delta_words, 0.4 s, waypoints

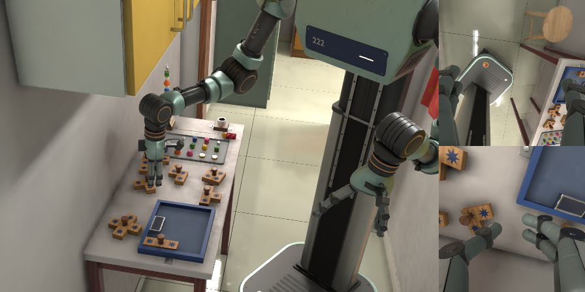R -143 864 1149, -4 100 1, 20 2 -98, 26, tips 0 -22 145, 12 21 146, -12 21 147. L 335 704 815, -22 97 1, -97 -22 5, 126, tips 0 75 145, 12 -74 147, -12 -74 147. Base. Camera 961, 3 54 84, 100 -6 0

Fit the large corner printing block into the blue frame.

R left 32 down 1 away 143 tipaway 2 ccw 3 tipleft 1 open 1t500500500i500500500m500500500 L right 0 tipaway 0 B500500500
